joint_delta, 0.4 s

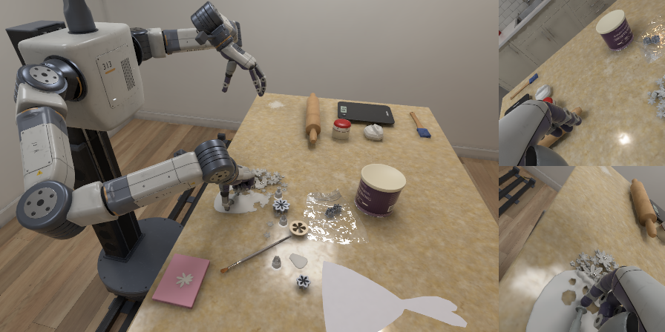R joints 53 48 -49 92 94 -76 -48, 548 -208 18, 0 0 -100, 18 98 0, 40, tips 15 9 124, 15 85 125, 6 44 73, -10 41 63, -22 39 58. L joints 90 31 -68 117 62 -104 76, 507 68 213, 0 0 -100, -100 0 0, 96, tips 15 12 123, 21 -106 124, 4 -106 125, -13 -107 122, -28 -104 102. Torso joints 699. Base. Camera 731 -769 563, -19 78 -60, 97 23 0

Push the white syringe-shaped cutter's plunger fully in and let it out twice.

R515503501506507488511500t500500500i500500500m500500501r500499502l500500500 L500500500501500500500500 B500500500
